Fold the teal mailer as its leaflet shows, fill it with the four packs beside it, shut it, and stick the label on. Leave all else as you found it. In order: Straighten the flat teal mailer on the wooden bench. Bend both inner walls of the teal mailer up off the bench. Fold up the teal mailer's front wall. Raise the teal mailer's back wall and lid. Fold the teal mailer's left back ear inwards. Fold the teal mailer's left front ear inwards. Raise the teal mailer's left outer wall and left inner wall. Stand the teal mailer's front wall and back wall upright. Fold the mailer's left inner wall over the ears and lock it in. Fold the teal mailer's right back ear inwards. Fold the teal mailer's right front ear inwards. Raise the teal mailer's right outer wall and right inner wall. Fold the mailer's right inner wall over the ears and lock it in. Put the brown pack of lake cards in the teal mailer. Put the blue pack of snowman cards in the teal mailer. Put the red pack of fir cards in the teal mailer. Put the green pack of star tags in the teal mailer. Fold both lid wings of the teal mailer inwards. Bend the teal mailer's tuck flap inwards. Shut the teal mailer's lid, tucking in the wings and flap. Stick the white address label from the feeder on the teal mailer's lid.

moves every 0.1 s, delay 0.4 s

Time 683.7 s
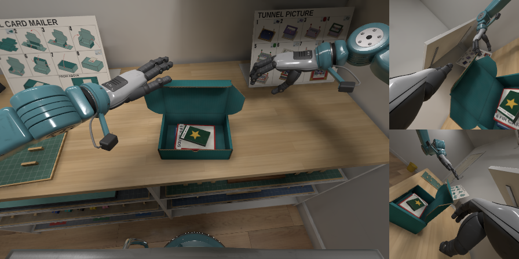C555 R551585351468593516410465527060t515509624i521584625m504584626e618551275 L469579330526587541448549430029t556396574i527356597m504347602e379567263 E500554

L500515533493513503500
L517524540493514504500
L522525540494513505500
L515517525496508503500
L506506509
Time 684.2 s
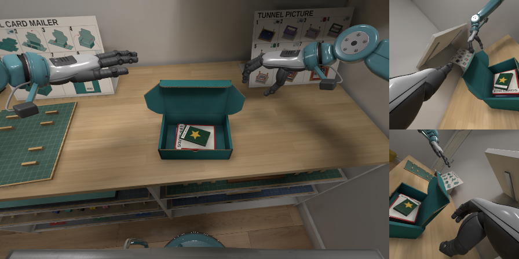C555 R546585352474596512419472551060t515509624i521584625m504584626e619548277 L445576337528593525431537438029t556396574i527356597m505347602e370550256 E500554

hold
hold
hold
Lt509506503i499504505m500501502
Lt522529518i498510511m500511510
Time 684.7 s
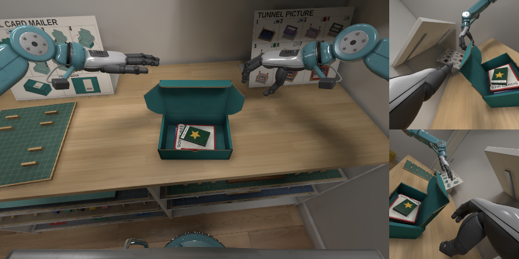C555 R546585351474596511419472551060t515509624i521584625m504584626e618548276 L452585351526596511419528448029t556396574i527356597m505347602e383559275 E500554

Lt516559536i496525521m499523517
Lt485584546i495532522m499537519
Lt447589534m500536514
Lt449563516i498515508m500524507
Lt461535501i500507503
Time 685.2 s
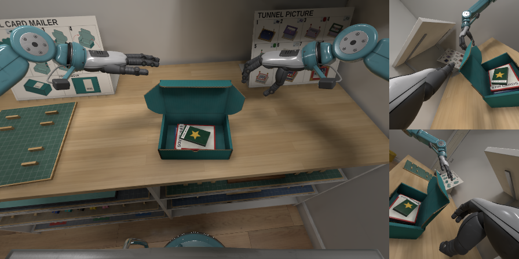C555 R546585351474596511419472551060t515509624i521584625m504584626e619548276 L452585351526596512419528448033t565403578i526360601m505349605e383559275 E500554

Lt484515497
Lt491506498
hold
Lt497500500i500502501m500501500
Lt499494501i500510501m500507500
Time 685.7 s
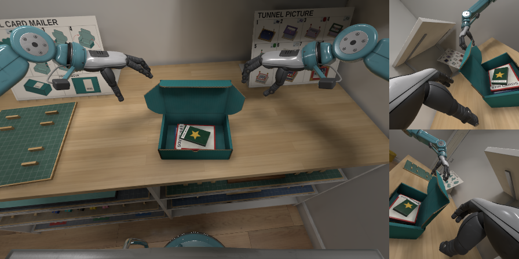C555 R546585351474596511419472551060t515509624i521584625m504584626e619548276 L452585351526596512420528448096t528503626i521392623m504392625e383559275 E500554

Lt500489501i500516501m500512500
Lt500488501m500512500
Lt500489501i500511500m500512500
Li500505500m500512500
Lt500496498i500505500m500505500
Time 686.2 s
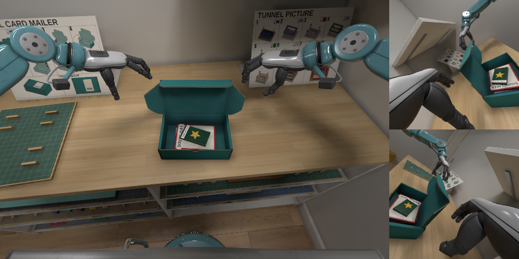C555 R546585351474596511419472551060t515509624i521584625m504584626e619548276 L452585351526596512420528448096t515512623i522395624m504394625e383559275 E500554

Lt500494499m500505500
Lt500498500i500504500m500501500
Lt500489500i499509499m500507499
Lt499500500i499500500m500501500
Lt500492500i500503500m500503500
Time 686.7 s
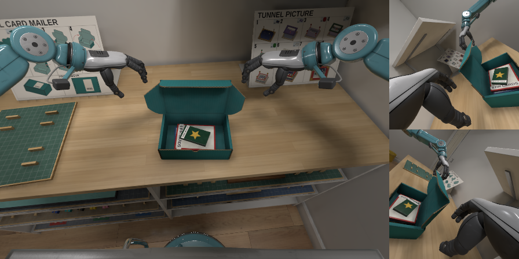C555 R546585351474596511419472551060t515509624i521584625m504584626e619548276 L452585351526596512420528448068t515496625i521414625m504413625e383559275 E500554

Lt500502500i500495501m500498501
hold
hold
R487502500 L513502500
R467504499 L533504500
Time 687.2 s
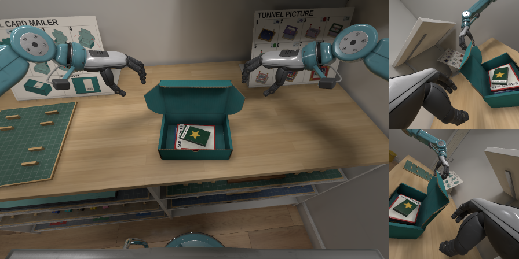C555 R546585351474596511419472551060t515509624i521584625m504584626e619548276 L452585351526596512420528448055t515488625i521419625m504417625e383559275 E500554

R458505499 L543505500
R462505500e485498517 L541505500
R471503498500504500500 L532504498500498500500
R479502495500509501500 L524502496499493500500
R484502492500513500500 L518502493499489500500
R485502490500514499500t501501501 L516501490500486501500
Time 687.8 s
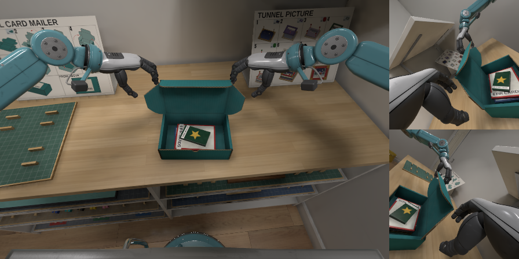C555 R535587351474596511419472551060t515509624i521584625m504584626e614548281 L463587351526596512419528448059t515490625i521416626m504416626e388560279 E500554

R487502487504511499500 L513503486504488501500e498502497
R491504483509506499500 L510504483509493501500
R495506479513501500500t503503500 L506506479513498500500
R497507477515498501500 L503507477515502499500
R498510477516496502500t504503500 L501510477516505499500t503498499
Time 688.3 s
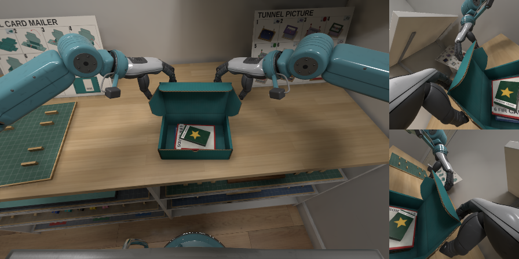C555 R524588348477596515428473564062t513507624i521584625m504584626e611546285 L476588348523596514427527437061t514492625i521416626m504416626e392562282 E500554

R499514477516494501500t504503500 L500513477516506499500
R500517477515494499500 L500517477515506500500
R500520478514494499500 L501519477514506501500t503498500i501500499
R500522480513495499500 L501521479513505502500
R500524482512496498500 L500523481512505502500t503498501
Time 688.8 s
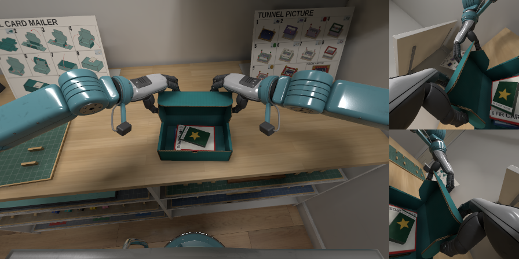C555 R521590340477591535430460559060t513509624i521584625m504584626e616554278 L479590340522591534430539441061t513492625i521416626m504416626e387568274 E500554

R504522486509497498500t503502501 L496522486509503502500t503498501
R510517491 L489518491504501501500
R512515494 L488516494
R510516495t499499500 L491517496t500499500i500503501
R506517495e501505491 L494518496t498501500
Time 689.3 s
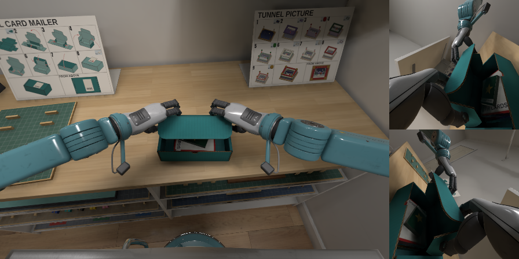C555 R521600328474579556423448538060t515509624i521584625m504584626e619567266 L479600328526579556423552462061t515491624i521415625m504416626e383576260 E500554

R504517496t498498499i500498500e500506493 L495517496i500504501
R502513497 L497513497i500505500
Ri500497500
L500502500i500505500
R500500500 Li500505500
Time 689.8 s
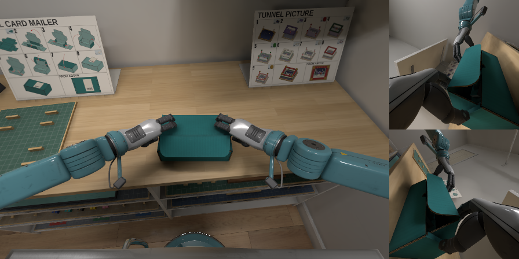C555 R525608325473577558423447535059t517511625i521586625m504584626e621571258 L475608324526577558423553465060t517489625i521413625m504416626e381579252 E500554

hold
R501493502 L498493503
R503483507 L495481507i500505500
R504475510 L494472511
R504473510i500501500 L495470512
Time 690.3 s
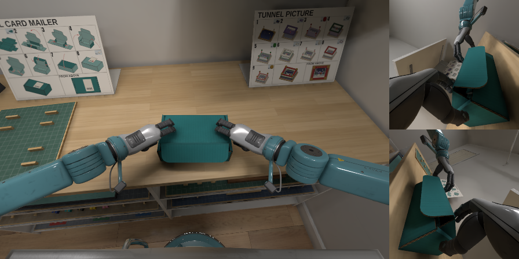C555 R526612323473577558423447535060t516509624i521584625m504584626e621572257 L474612323526577558423553465060t516490625i521415625m504416626e381580250 E500554

R500468508498501500500 L498474512496500502500i500498500
R494462505493504499500 L500482512489500504500i500497500
R488456501489506498500 L502487512484501506500i500496500
R484454498486507497500e488469535 L503489512483501508500
R481457495484508497500e482470539 L503488512482501508500
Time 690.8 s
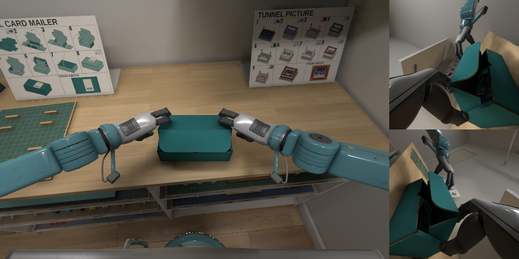C555 R527603327474577558423447535059t516509624i521583625m504584626e623566260 L472602327526577558423553465058t516490625i521420625m504416626e378573254 E500554

R478463493484508497500e475474540 L504489512482501507500e513475532
R471479490485508497500e466484541 L504490512482501507500e516478530
R464499487485508497500 L504490512482501507500
R462513487486508497500 L505491512482501507500
R465518491487507497500 L506493512482500508500
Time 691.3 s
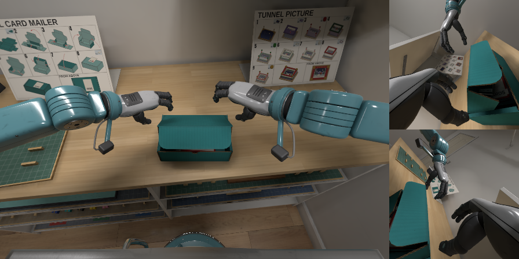C555 R521582327482588544426459553060t516509624i521584625m504584626e619551275 L472595333516592536417533454060t515490625i521416626m504416626e381560271 E500554

R476515496491505498500 L511499514486504506500
R489507499 L518506518492510501500
L525515521497514498500
L530523523500517496500
R501500500 L532527524501518495500
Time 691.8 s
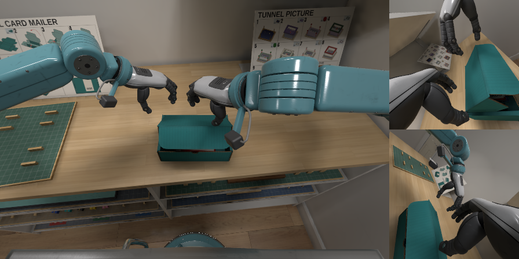C555 R504581320492597521433480571060t516509624i521584625m504584626e597549295 L474591338503600504414505449060t515490625i521416626m504416626e391551286 E500554

L531528525502518495500
L528530519502515495500
L522532512502511496500
L515534504502506498500
L511535499
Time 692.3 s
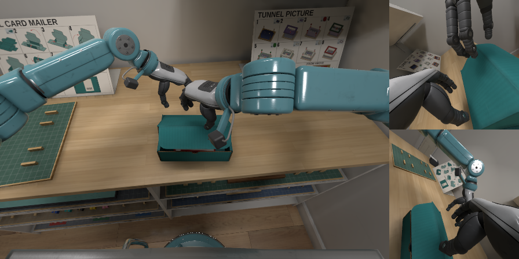C555 R501583319494598518434482573060t516509624i521584625m504584626e593550296 L488600349506600495404504473060t515490625i521416626m504416626e411556297 E500554

L506527497
L502512499
hold
L500500500
hold
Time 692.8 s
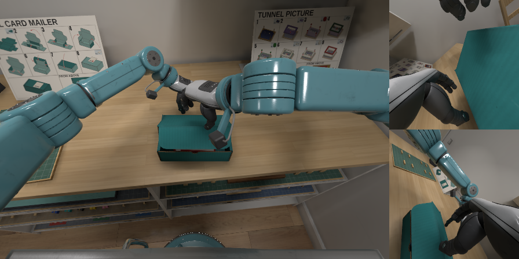C555 R501583319493598518434482573060t516509624i521584625m504584626e594550296 L499617354511599495401510490060t515490625i521416626m504416626e429565299 E500554

R500508496502500502500 L499500498
R501518490506500505500 L499500495
R501524487506500506500 L499500494
R500524489504500505500e507521489
R500519494507499504500
R501513498512499506500
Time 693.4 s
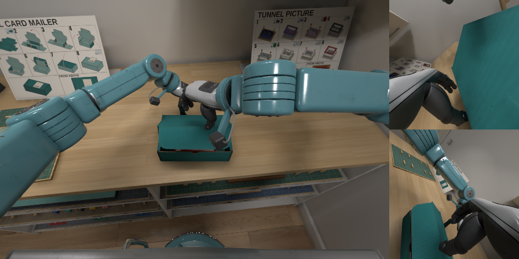C555 R501584319492598519434481573060t516509624i521584625m504584626e594551296 L499620353511599496401510490060t515490625i521416626m504416626e429566298 E500554

R502509499515498508500
R502509500516496508500 Lt500501500
R502511503515495506500
R501514505514495503500
R500512506510496501500t499500501 Lt501501500
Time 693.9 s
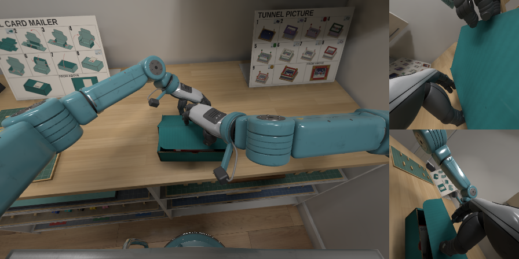C555 R501594315482593533436464568060t516509624i521584625m504584626e599563289 L499620352511599496401510490060t515490625i521416626m504416626e428567298 E500554

R500506504505498500500
hold
hold
R500502501
R500506500501499500500t498500499e500500500
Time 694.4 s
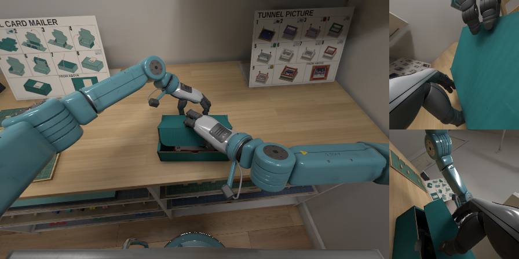C555 R501599317471580552436443552060t516509624i521584625m504584626e604572280 L499620352511599496401510490060t515491625i521416626m504416626e428567298 E500554

R499512499502498500500 Lt501500499
R499514499501498499500
R499515498500498499500t498501500
R499515498498499497500
R499513498497499496500 Lt501501500
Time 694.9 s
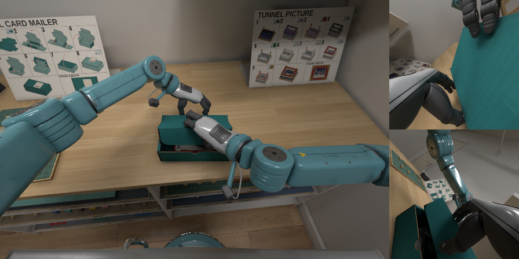C555 R501600318471580553435443551060t516509625i521584625m504584626e605572279 L499620352511599496401510490060t515491625i521416626m504416626e428567298 E500554

R499508499
Rt499502500i501498500
R500502500500500499500 Lt501501501
hold
Rt499502499i501497500
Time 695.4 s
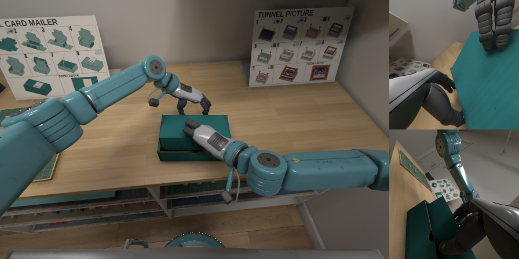C555 R501607316472581552433445549061t515508624i521586625m504584626e604574278 L499620352511599496401510490060t515490624i521416626m504416626e428567298 E500554

R499501500499501500500t498499500i501500501m500503500
R497499498495506500500 Lt502500500
R495497495490512500500t499498500
R494496494488515500500t499499500e477507512
R495495493488515500500t501499500i500500499
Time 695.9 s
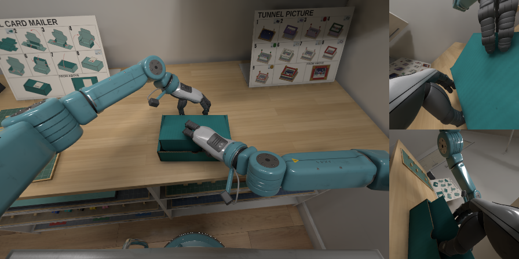C555 R501608316473582551432447550061t515509624i521586625m504584626e604574278 L499620352511599496401510490061t515491624i521416626m504416626e428567298 E500554

R495495493489515499500
R495496494488516499500i499500499
R495495494488516500500 Lt501499500
R496495494489516500500 L500496501t500499500
R496497494489515500500 L496478503e493487504
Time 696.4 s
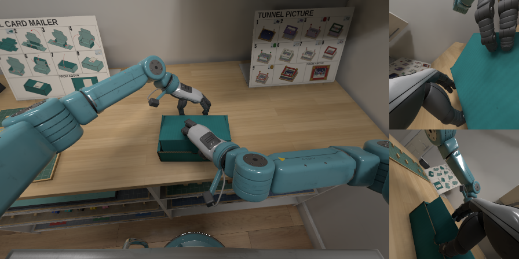C555 R499607313484590540446458573065t514507624i522587626m504587626e595578283 L499620352511599496401510490061t516491624i521416626m504416626e428567298 E500554

R496500495489514500500 L489459504500499500500e484478506
R497507495493509500500 L476458498500495501500
R499516495i500499501e497505497 L464468489501490501500t499500500
R500521496 L456478482501487501500
R500521498m500498500 L452484479501485500500
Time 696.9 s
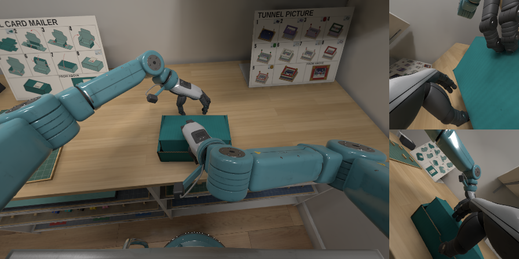C555 R497605309493597524470475592066t515506624i521588625m504588626e580583286 L498614353511599496401510490060t516491624i521416626m504416626e427565298 E500554

R500518499 L451487478501485500500
R501513499m500498500 L451487478501485501500
R501507500 L452487478501485501500
L455488480501486501500e461484464
L472492487501491501500
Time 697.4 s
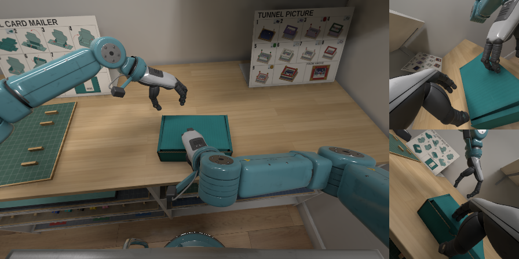C555 R497613307494598520475479594066t515506624i521587626m504588625e577587284 L477600345510600501405509469060t515491624i521416626m504416626e402558291 E500554

R500501500 L490497496
hold
Rm499497500
L500500500
hold
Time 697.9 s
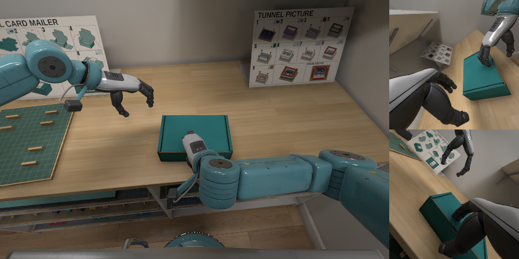C555 R497616307494598520474479594066t515506624i521587626m504588625e578588283 L457594336508600505414509449060t515491624i521416626m504416626e380552274 E500554

R500494501 L500509500
R500482501m500497500 L500525500
R500471501m501500500 L505528486499501501500
R500468500m501502500e492488513 L513515461498502503500
R510475500499494498500 L519501442497502505500
R527487502497483497500 L521497436497503505500
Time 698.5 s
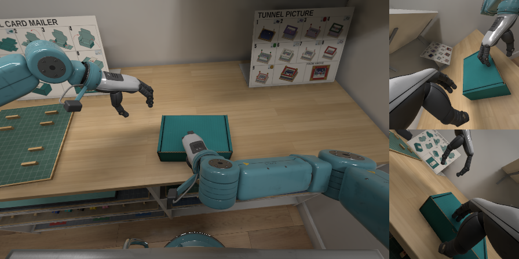C555 R497615307494598520474479594065t515506624i521587626m503586625e578588283 L456595336507600505414509449060t515491624i521416626m504416626e380552274 E500554

R541496504495475496500 L516497451498502504500
R546499504494473496500 L508498476
R545499503494472495500 L502500494
R543498503494472495500
R544498504493473496500
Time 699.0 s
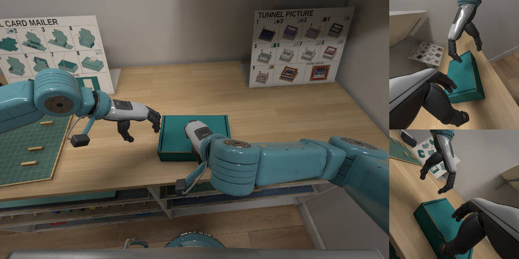C555 R500603307495598518468481593065t515506624i521587626m504587625e584581287 L462602319502600502413503451060t515491624i521416626m504416626e378554269 E500554

R544498504493473496500
R534498503495479497500
R516499501498489499500
hold
hold
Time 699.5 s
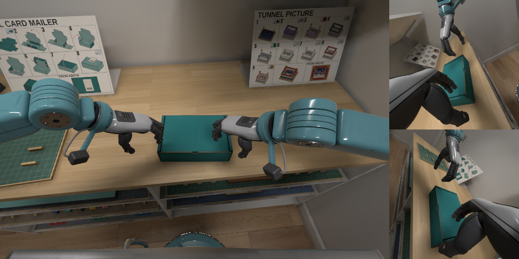C555 R526602309498600504422496563066t515506624i521587626m504587625e616562274 L465602309500600501412500453060t515491624i521416626m504416626e377554269 E500554

hold
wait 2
R500500500 B500503500
B500508501
B500513501
B500519501
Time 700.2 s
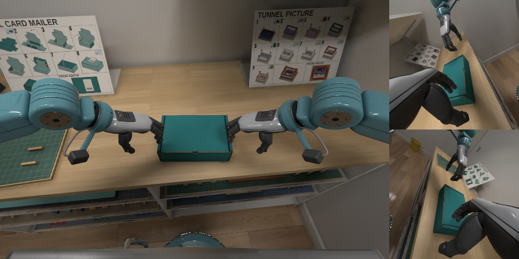C555 R534601309500600500412500547066t515506624i521587626m504587625e622556269 L465602309500600500412500453060t515491624i521416626m504416626e377554269 E500554

B500524501
L499500500 B500529502
B500534503
B500539503
B499543503
